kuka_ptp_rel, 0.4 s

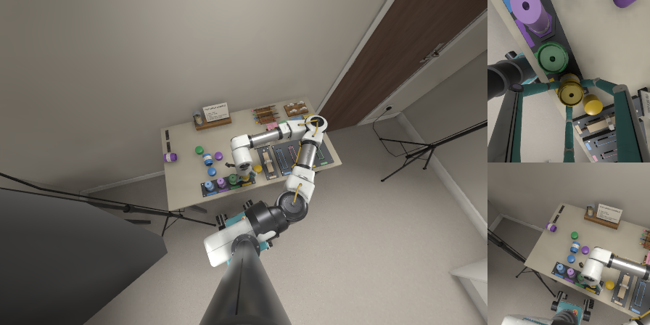R joints 85 53 -91 136 -98 91 -33, 298 -151 67, 1 -4 -100, 43 -90 4, 46, tips 0 -25 198, 26 17 199, -27 17 199. Torso joints 376. Camera 47 -31 1015, 33 -15 -93, -42 -91 0

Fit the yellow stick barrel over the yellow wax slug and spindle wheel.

PTP_REL {A1 0.08, A2 -0.16, A3 0.13, A4 0.26, A5 0.14, A6 0.17, A7 0.40}
GRIP(19.6)
SET_thumb({thumb_x 0.0, thumb_y -31.1, thumb_z 11.9})
SET_index({index_x 40.2, index_y 24.5, index_z 19.8})
SET_middle({middle_x -40.5, middle_y 24.2, middle_z 19.8})
